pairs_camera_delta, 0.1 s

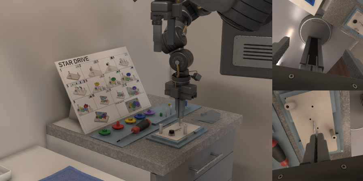R 163 90 1492, 1 96 29, 78 17 -60, 3. L 80 -133 1139, 0 96 29, 37 -27 89, 110. Camera 593, 0 -96 -29

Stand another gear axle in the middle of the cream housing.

R: position x=+1 y=+4 z=+0 rotation rx=-0.1 ry=+0.0 rz=+0.2 grip=-3 | L: position x=+0 y=+0 z=+1
